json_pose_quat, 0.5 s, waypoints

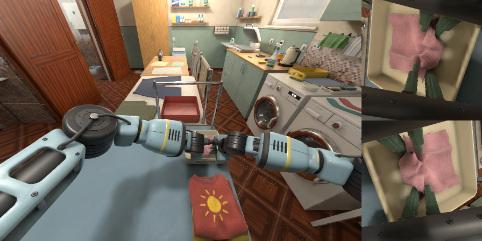R 580 -170 826, 49 16 -86, 87 -1 49, 14. L 580 -87 828, 49 -17 -85, -86 1 -50, 14. Base. Head 0 39. Camera 188 0 1349, 78 0 -63, 0 -100 0
{"right": {"position": [0.580, -0.170, 0.826], "rotation": [0.126, 0.669, 0.694, 0.235], "gripper": 0.014}, "left": {"position": [0.580, -0.087, 0.828], "rotation": [0.125, -0.659, 0.701, -0.242], "gripper": 0.014}, "base": [0.000, 0.000, 0.000], "head": [-0.001, 0.682]}

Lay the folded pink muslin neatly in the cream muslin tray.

{"right": {"position": [0.585, -0.170, 0.831], "rotation": [0.099, 0.678, 0.698, 0.209], "gripper": 0.022}, "left": {"position": [0.584, -0.087, 0.831], "rotation": [0.096, -0.669, 0.705, -0.216], "gripper": 0.022}, "head": [-0.001, 0.684]}
